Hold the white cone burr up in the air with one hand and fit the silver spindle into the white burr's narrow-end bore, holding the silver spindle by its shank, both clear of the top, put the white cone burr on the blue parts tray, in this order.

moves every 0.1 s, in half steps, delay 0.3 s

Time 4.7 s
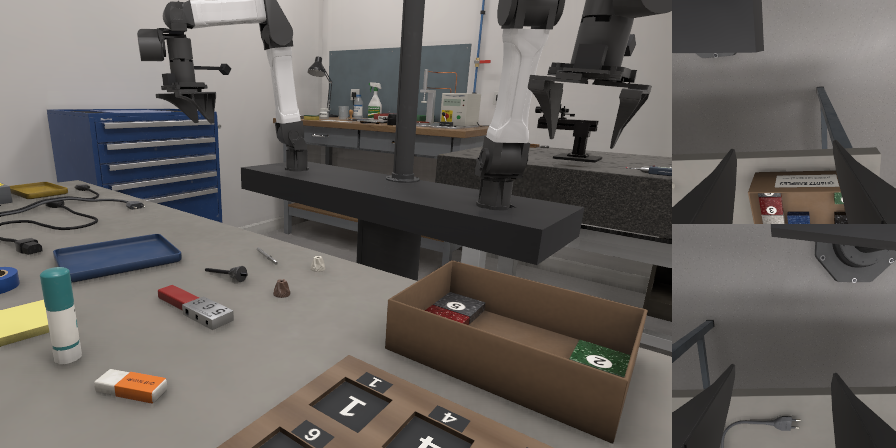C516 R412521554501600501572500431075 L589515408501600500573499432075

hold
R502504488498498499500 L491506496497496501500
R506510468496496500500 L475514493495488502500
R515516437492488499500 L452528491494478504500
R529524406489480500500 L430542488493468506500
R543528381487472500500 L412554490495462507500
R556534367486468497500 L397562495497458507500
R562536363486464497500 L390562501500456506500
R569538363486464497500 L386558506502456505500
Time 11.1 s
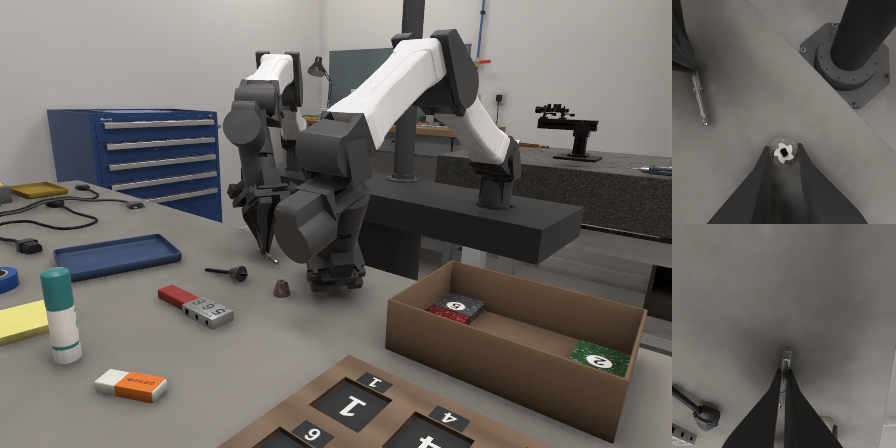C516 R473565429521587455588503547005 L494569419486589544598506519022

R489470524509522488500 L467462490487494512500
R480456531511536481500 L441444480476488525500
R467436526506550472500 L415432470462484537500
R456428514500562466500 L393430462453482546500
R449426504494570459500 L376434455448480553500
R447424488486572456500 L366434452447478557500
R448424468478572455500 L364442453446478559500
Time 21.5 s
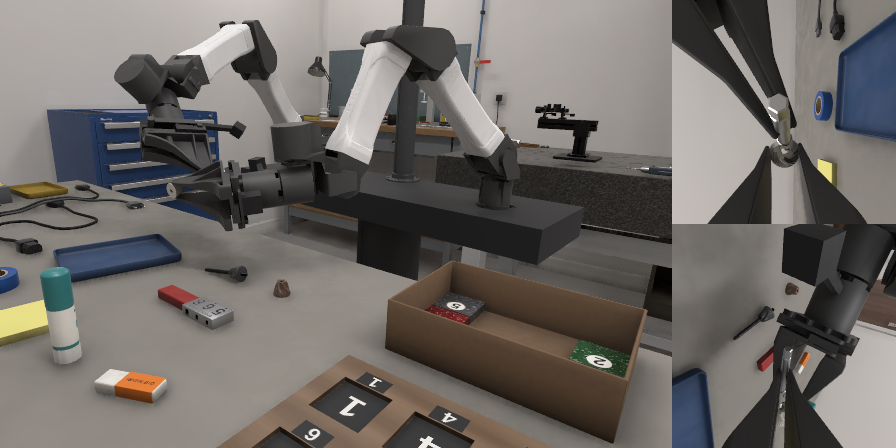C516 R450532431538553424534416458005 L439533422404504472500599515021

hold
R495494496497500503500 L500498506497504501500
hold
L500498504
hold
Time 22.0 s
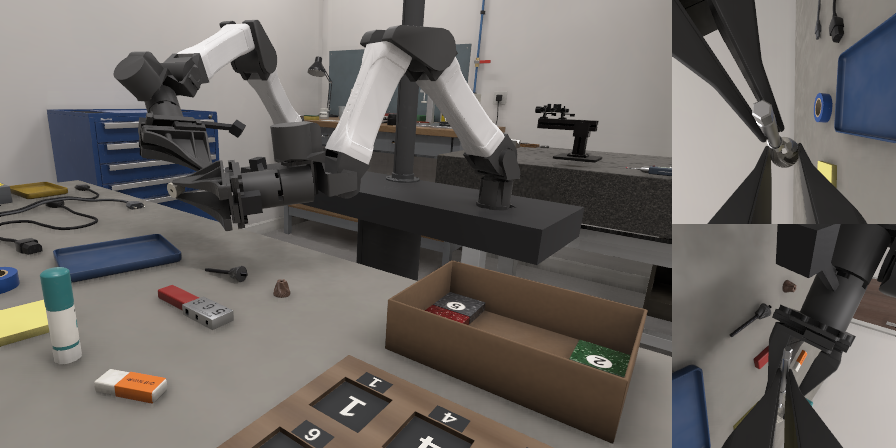C516 R450531431538552424534415459005 L439533422404504473500599514021

hold
R499500497
R499502497
R498504495
R498506495
hold
R497508497
R496506494
R496508494
R496508494499500502500
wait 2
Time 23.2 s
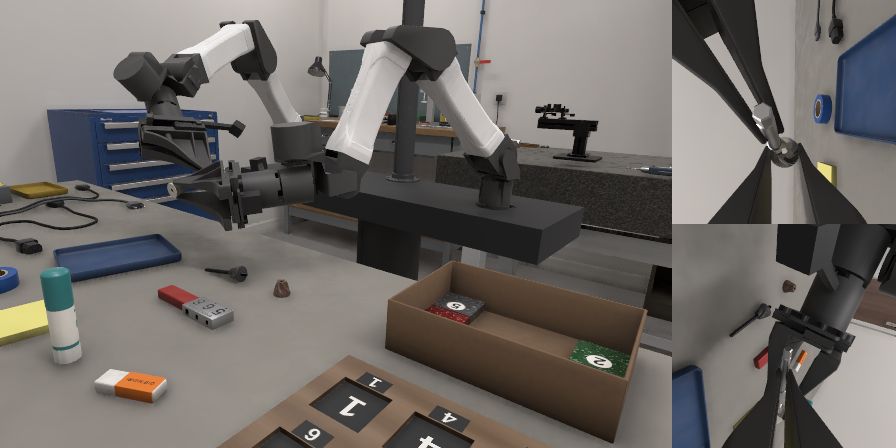C516 R450531431538552424534415459005 L439533422404504473500599514021

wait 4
R495504496499502504500
R494506493
R492508493
R490510492
R490508492499504504500
L500496506
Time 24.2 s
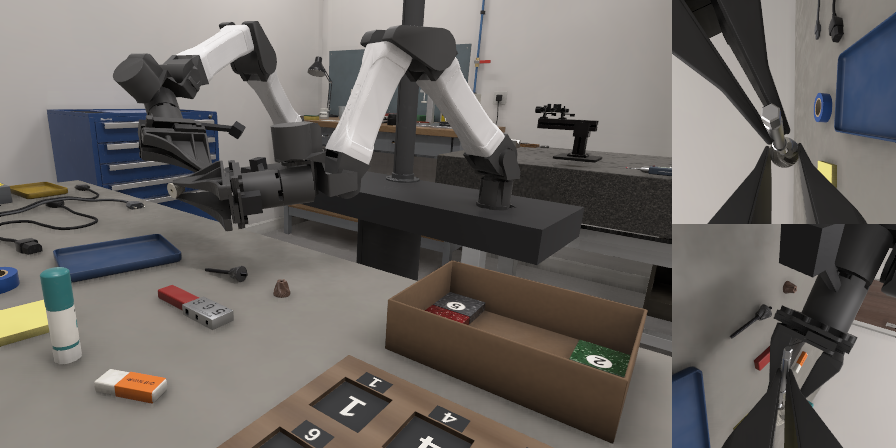C516 R450532431538552424534415459005 L439533422404504473500599514021

R490506492
R491506490
hold
hold
R491504490498504506500
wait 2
L500500506
L500504506501504498500
L499508508
L499510508501504496500
L499512508
L500514506502504494500
L500514506
L500514506
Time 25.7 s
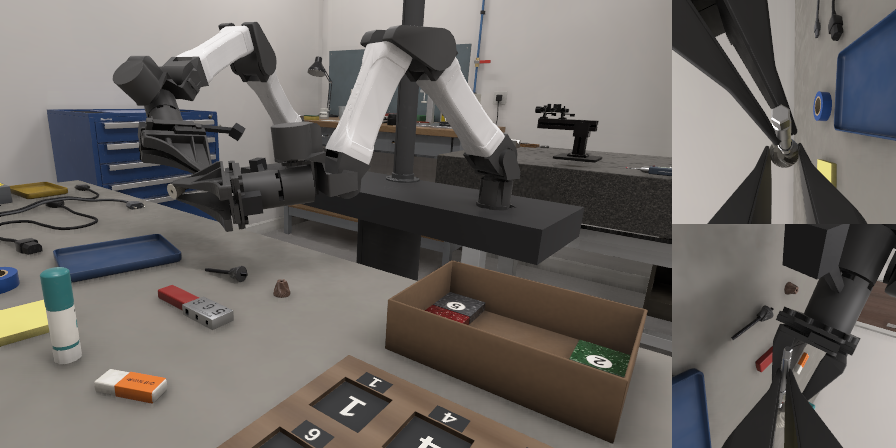C516 R450533430538553424534416458005 L439533422404504473500599514021

R490502492
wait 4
L500512506501502496500
L499512504
L499514502501500496500
hold
L500514500
L500512500501498496500
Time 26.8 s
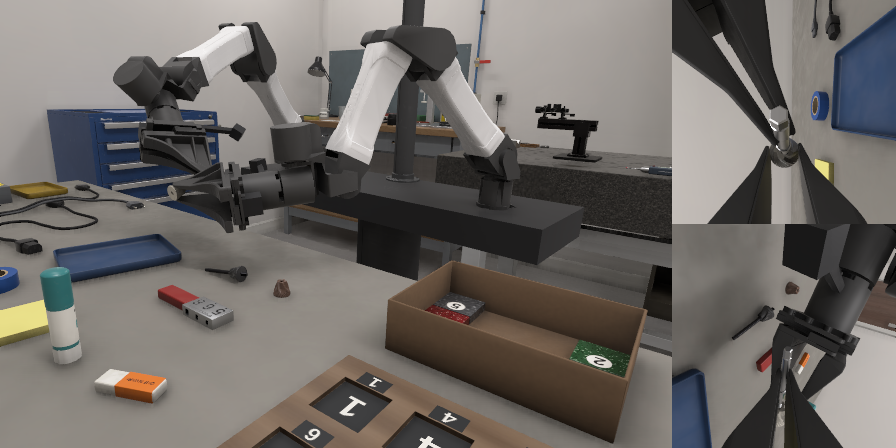C516 R450533430538553424534416458005 L439534422404505473501599515021

hold
hold
hold
L500512500
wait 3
L499508502
R495500492 L499506502501502498500
R493500489 L499504504
R490502488 L499504504
R489502485
R490502486 L499504504
hold
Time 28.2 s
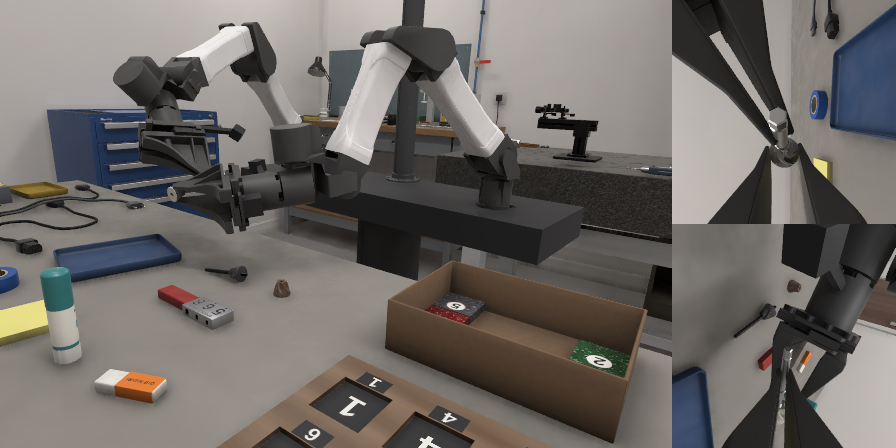C516 R449533430537553424534416458005 L439534422404506472501599515021

hold
hold
R495502496499500497500
R495502496502500494500
R491504490502500490500
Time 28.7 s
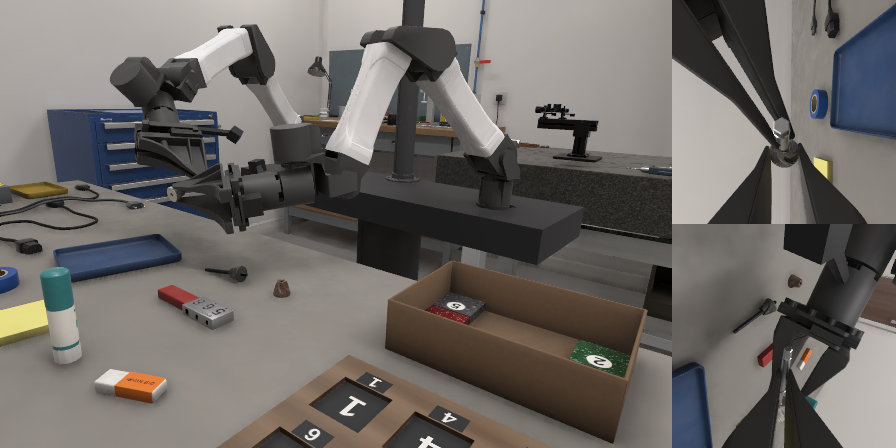C516 R448534428536553423535416458005 L439534422404505472501599515021

R487506484502500490500
R484506481
R482506480
R479504481501502496500
R478502483500504500500
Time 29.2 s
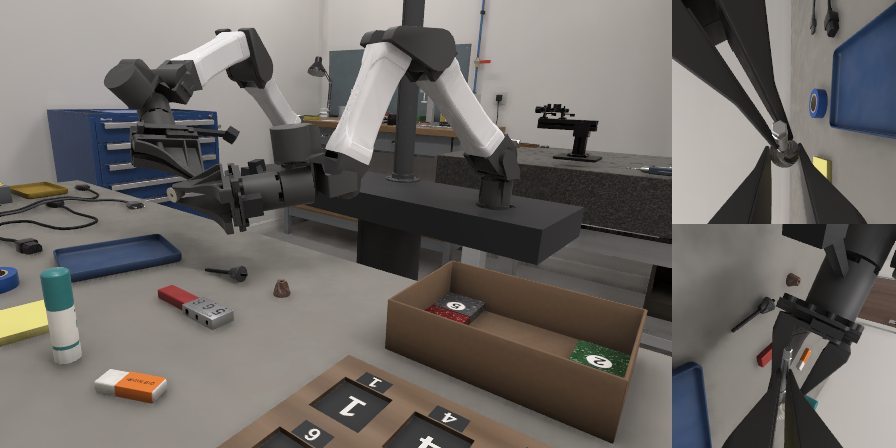C516 R447534427538552424532415458005 L439534422404506471501599515021

R480502486
R477502487499508504500
hold
R478502490
hold
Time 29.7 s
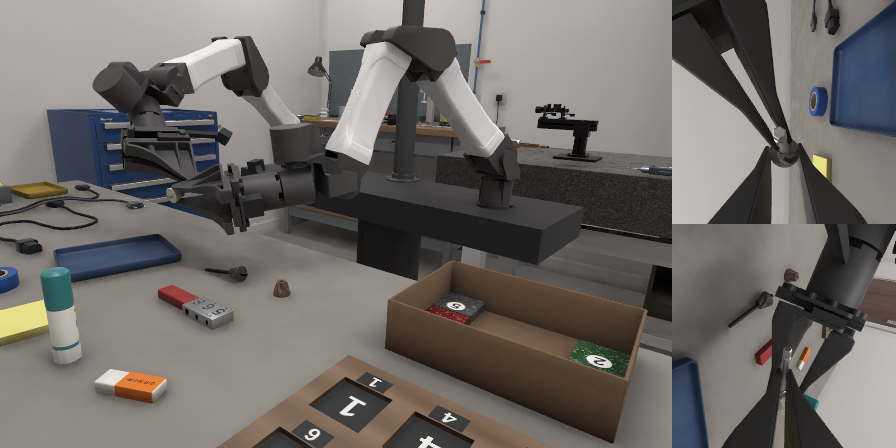C516 R445535424540552424531415458005 L439534421405506470501599515021

hold
R477502487496508505500 L499502515500508500500
R475504486495508507500 L499502519500510500500
R473504486495508509500 L499502521502510501500
R475504486 L497502518503510499500
R474504484
R475504482 L499502519
R475504482 L499502519
hold
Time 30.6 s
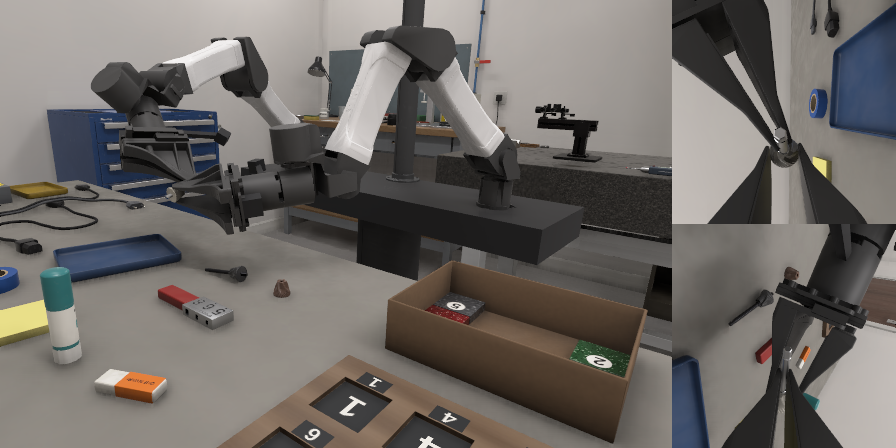C516 R444535424540552424531415458005 L439534422404506471501599515021

hold
L499500521502512501500
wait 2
R482500491495506507500 L499502515502508501500
R487500495498504506500 L499502508500504500521
R489500496499502504500
hold
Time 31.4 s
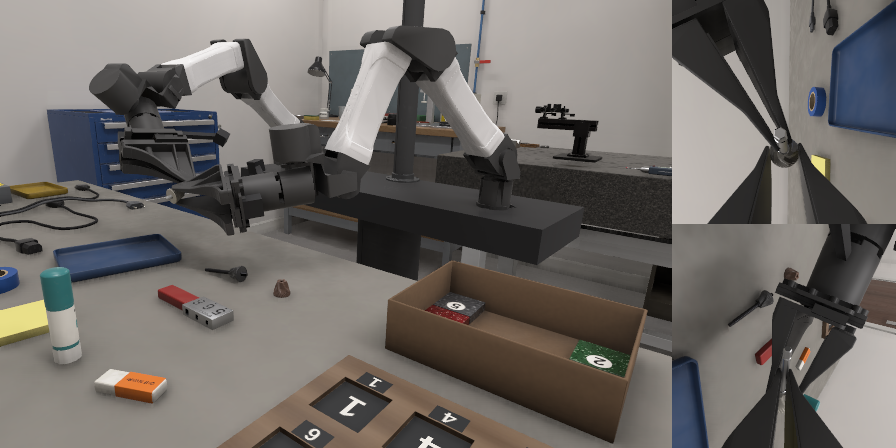C516 R444535424540551424531415458005 L439535421405506471502599516021

hold
R499506502 L499500502
R501510509503498499500 L504494500497502503500
R500516517507496498500 L510490495496502505500
R486522520508496507500 L520488493494500504500
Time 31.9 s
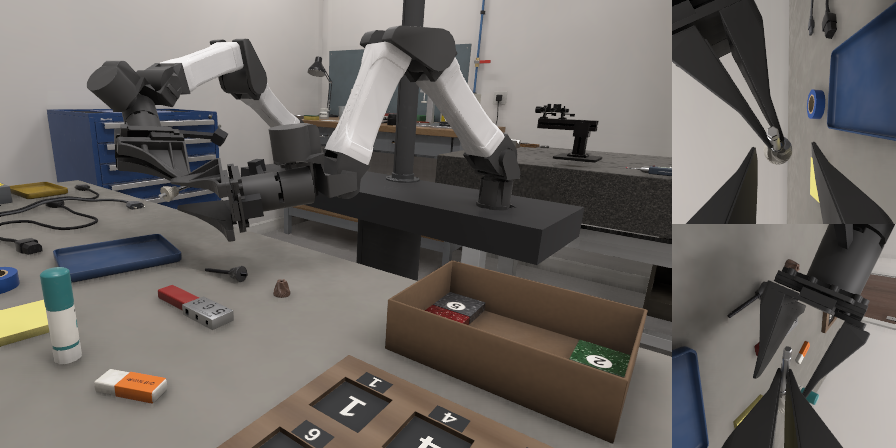C516 R443534423539551423532414459005 L439535422404507472502599516042

R470530523510496519500 L532486489
R457540524513494539500 L541480481493496506500
R446550525517492558500 L545472476493494508500
R439554526521488574500 L546466475493494508500
R434554528524486584500 L547462473493492508500
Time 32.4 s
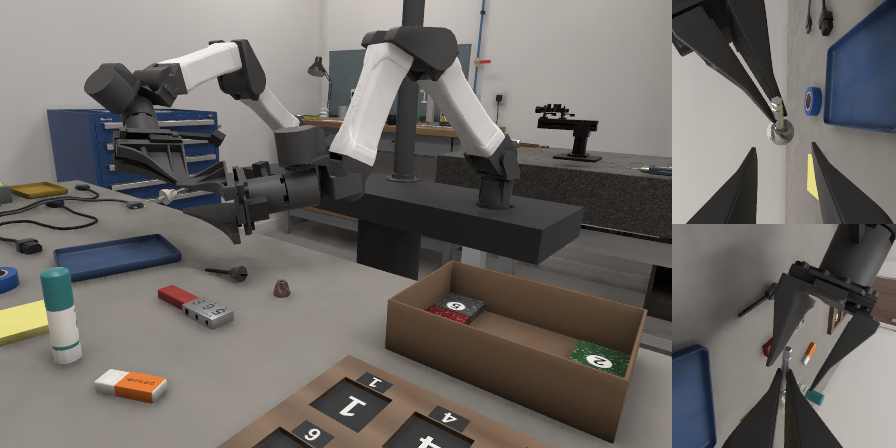C516 R441536425538554425535416458005 L442536420405507471502599516042

R429554529527486587500 L545460472493492508500
R427550528530484590500 L545462472493492508500
R424546525530484590500 L543464471493492508500
R422544524531484589500 L544464469493492508500
R427542524530486584500 L543464471493492506500
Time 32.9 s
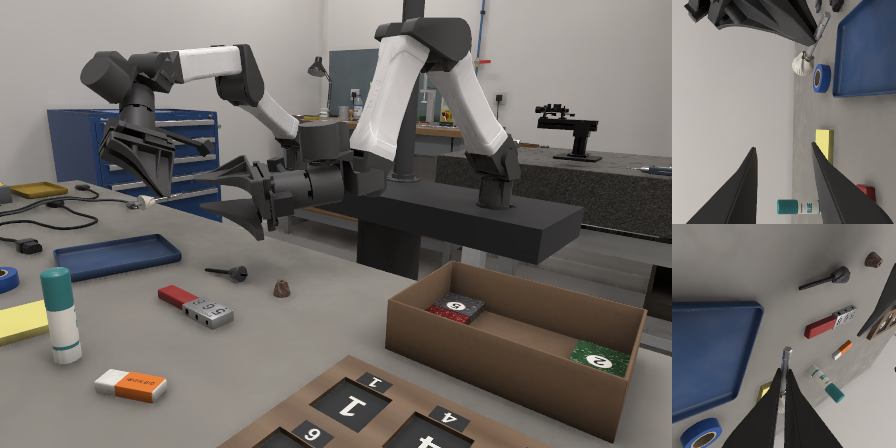C516 R431541426517570431567440456005 L451532415406505465500599514042

R430536514527486576500 L540466472495492507500
R439528503518490565500 L531470480495494507500
R451530494513492550500 L525476486496496505500
R467522496 L516482491
R478512492500496522500
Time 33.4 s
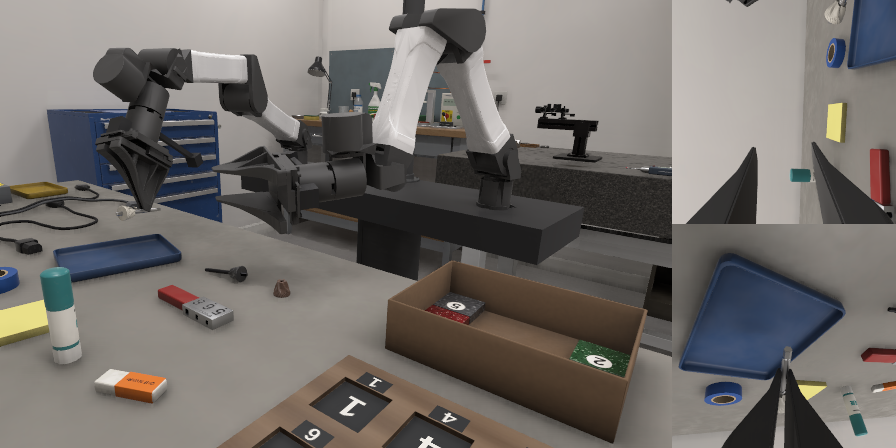C516 R421547427486579441589484457005 L459528408409502459496599512042

R488506493500498513500 L504488500497500503500
R491502495 L501488503
hold
hold
hold
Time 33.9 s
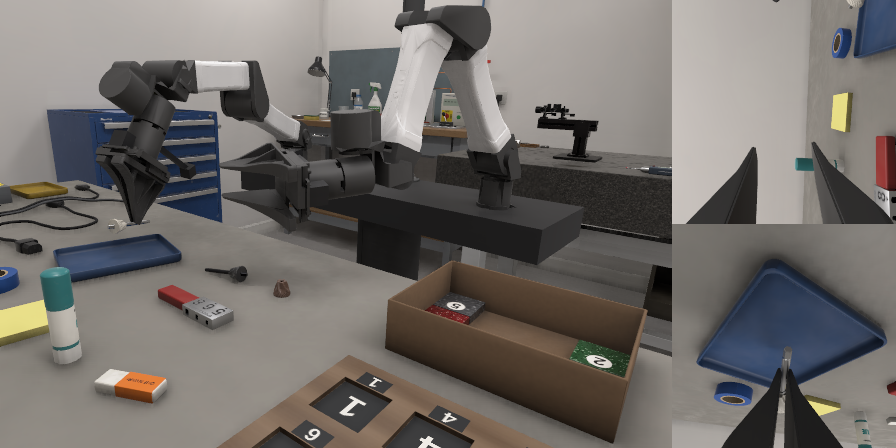C516 R417552428476580446591501460005 L461526406410501457496599512042

hold
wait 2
R494500493
R494514493497500503500
R493524491
R494530487497500503500
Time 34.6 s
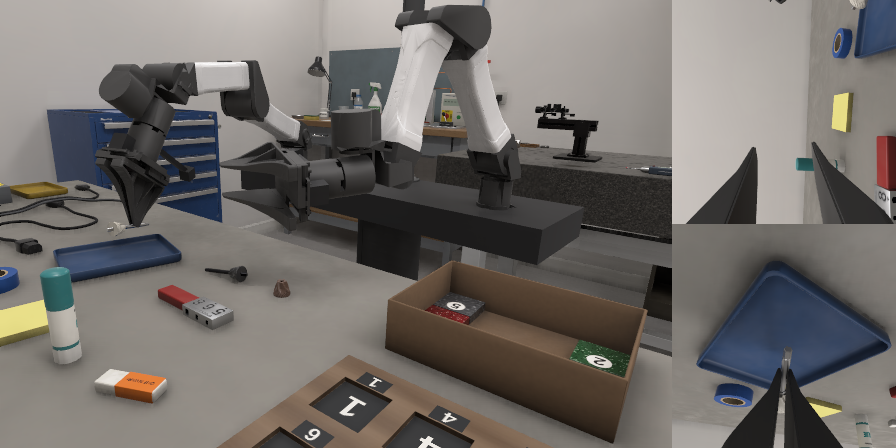C516 R417553428475580445591501460005 L461526407410501457495599511042

R493528485
R494532487497500503500
R494534493
R495528496499500502500
R494520493
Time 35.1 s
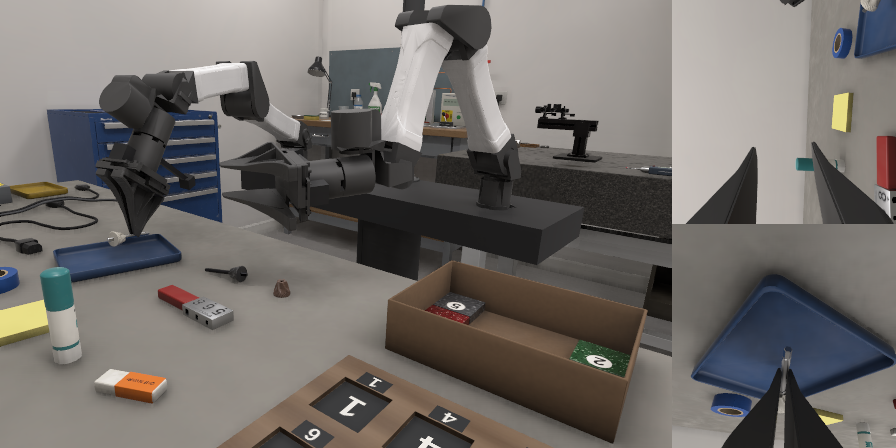C516 R417558427475580446591501460005 L461526407410501457495599511042

R494514493
R494510493
R496506494
hold
hold
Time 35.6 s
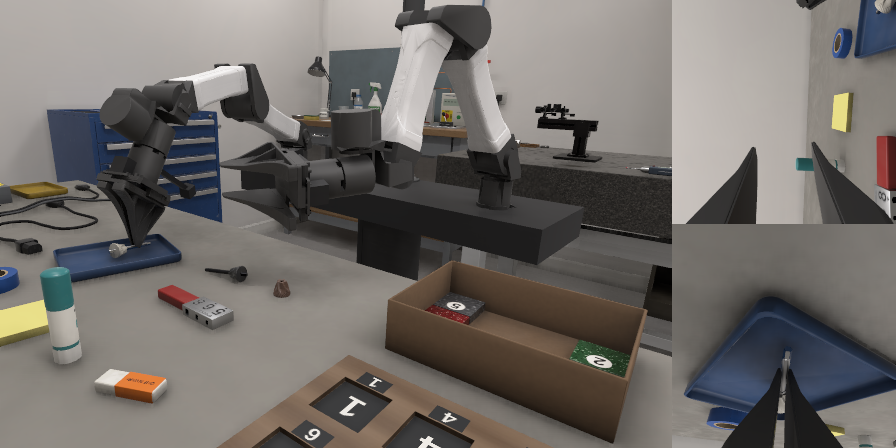C516 R417562428475581446591501459005 L461526407410501457495599511042

hold
R497504497
R497506497499500502510
hold
R497504497
hold
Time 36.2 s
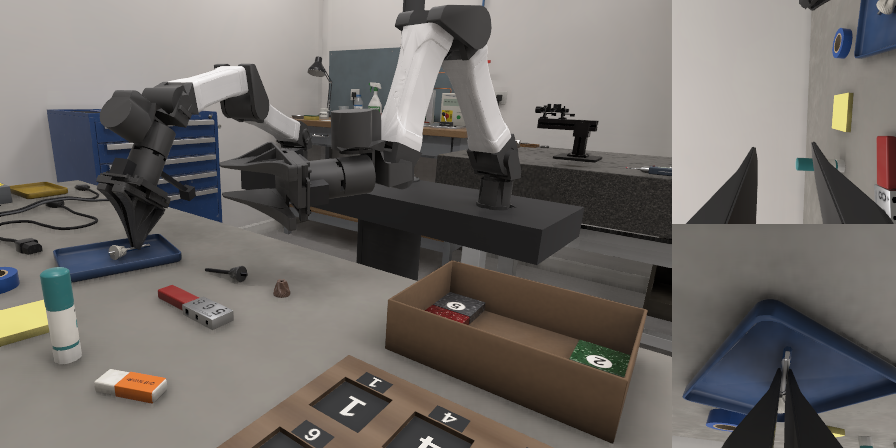C516 R417563427475580446591501459005 L461526407410501457495599511042

R499502497
R498492499
R499480502497500503508
R501470509497502501500
R506456517500502500510
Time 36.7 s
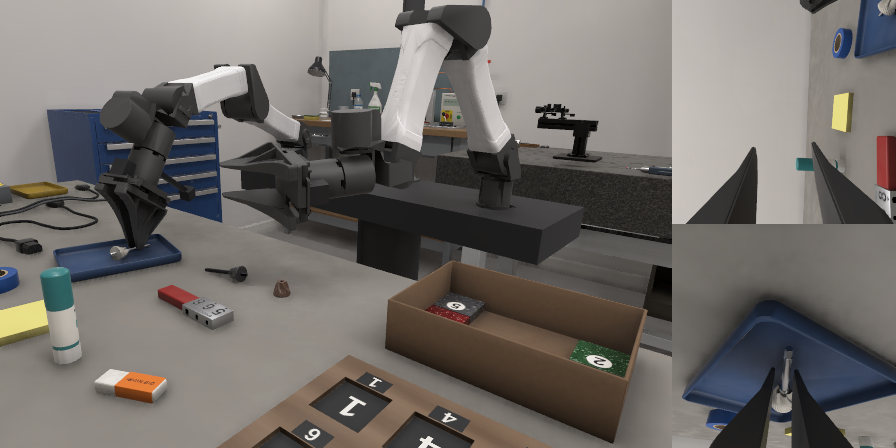C516 R417563427475580446591501459015 L461526407410501457495599511042

R507440520501504498500
R511430528505504498505
R511418532
R511410532
R508418524505502498500
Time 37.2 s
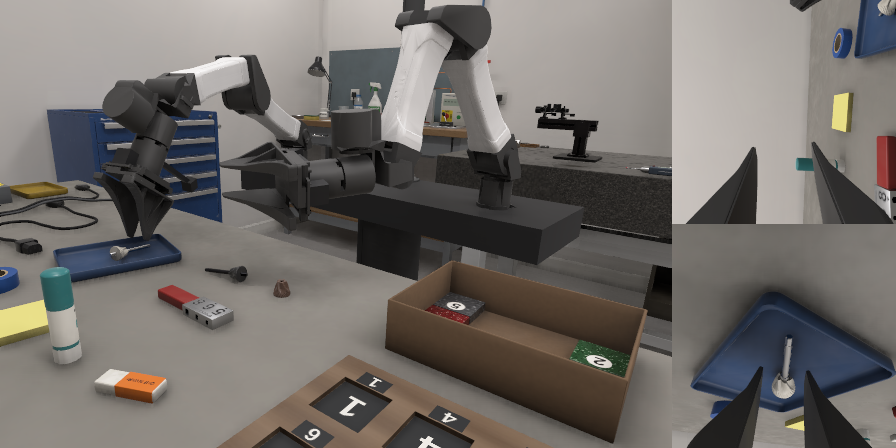C516 R417557429475580446591501459038 L461526407410501457495599511042

R506440517504502500500
R504470517
hold
R503504514
hold
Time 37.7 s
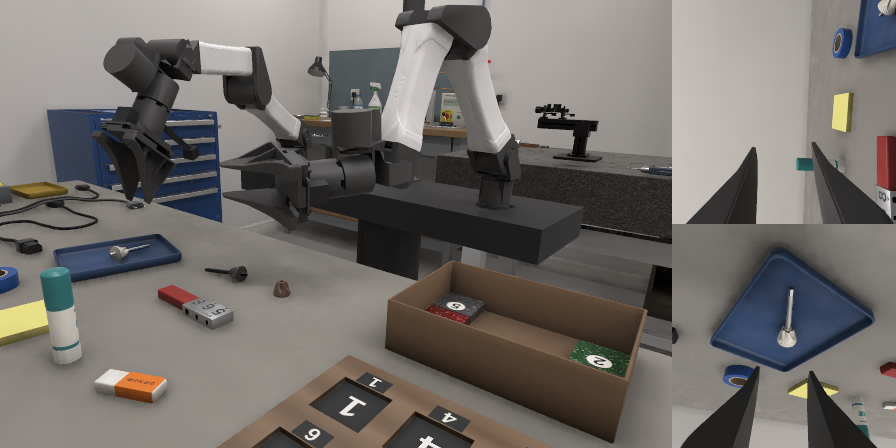C516 R418542431475580445591501459038 L461526407410501457495599511042

hold
hold
hold
hold
hold
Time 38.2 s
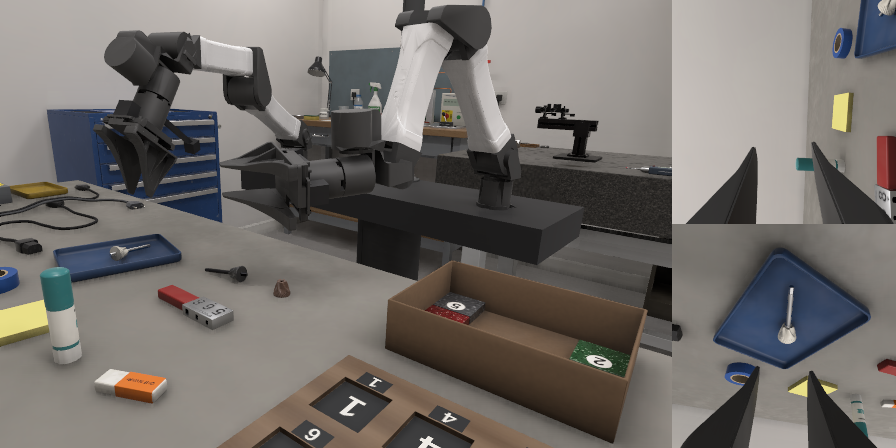C516 R419541432475581446591501459038 L461526407410501457495599511042

hold
hold
hold
hold
hold
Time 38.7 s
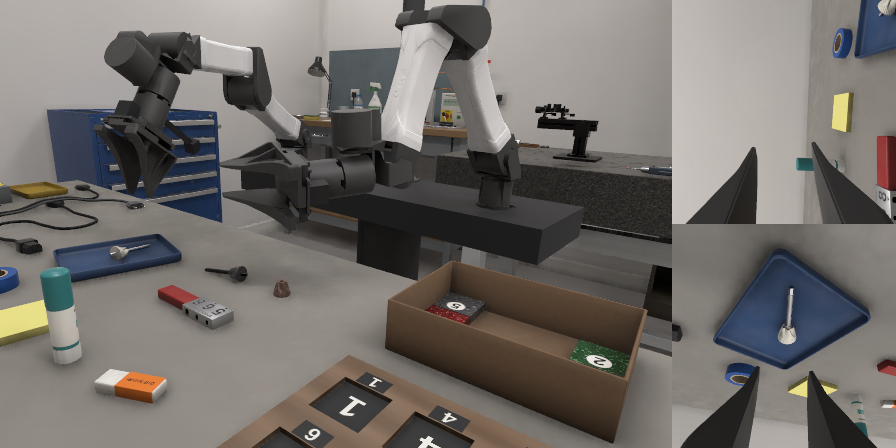C516 R419541432475581446591501459038 L461526407410501457495599511042

hold
hold
hold
hold
hold
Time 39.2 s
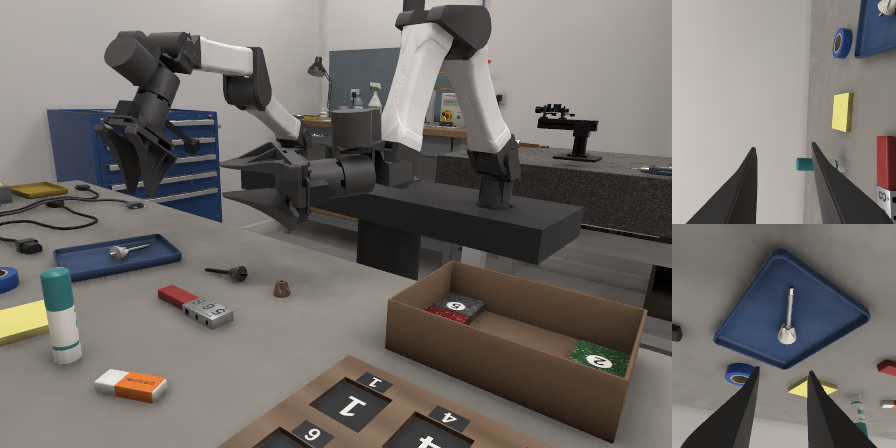C516 R419541432475581446591501459038 L461526407410501457495599511042

done
